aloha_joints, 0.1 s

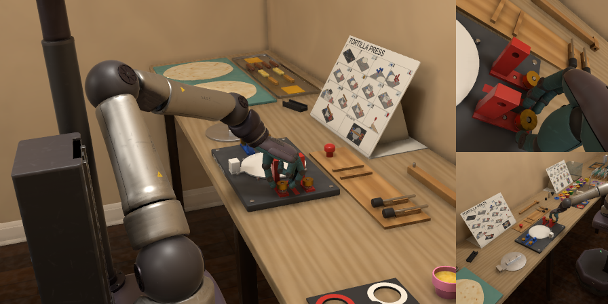R joints -101 42 -58 93 1 46 67, 399 400 51, 0 0 -100, 98 -21 0, 30, tips 15 24 125, 24 69 126, 6 69 125, -9 42 56, -22 42 51. Torso joints 581. Base. Camera -12 -822 682, 20 90 -39, 97 -25 -7
[-1.755, 0.727, -1.010, 1.625, 0.017, 0.794, 1.166, 0.31, 0.015, 0.024, 0.125, 0.024, 0.069, 0.126, 0.006, 0.069, 0.125, -0.009, 0.042, 0.056, -0.022, 0.042, 0.051, 0.581, 0.000, 0.000, 0.000]

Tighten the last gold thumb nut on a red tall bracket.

[-1.598, 0.511, -0.796, 1.787, -0.048, 0.447, 0.700, 0.32, 0.015, 0.023, 0.125, 0.024, 0.069, 0.126, 0.006, 0.070, 0.125, -0.010, 0.041, 0.062, -0.022, 0.040, 0.056, 0.581, 0.000, 0.000, 0.000]
